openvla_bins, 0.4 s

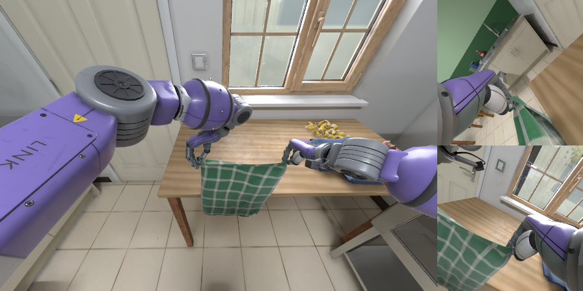R 231 58 507, -18 59 78, -3 -80 60, 0, tips 6 50 119, 18 46 123, 4 58 127, -13 48 122. L -71 58 512, -10 90 42, 99 7 7, 0, tips 20 -47 121, 16 -56 125, 4 -49 123, -12 -49 122. Base. Head 0 40. Camera 1374, 0 -77 -64

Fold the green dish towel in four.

141 124 136 128 128 128 0 128 128 128 128 128 128 128 128 128 128 128 128 141 124 135 128 130 131 0 128 128 128 128 128 128 128 128 128 128 128 128 128 128 128 128 128
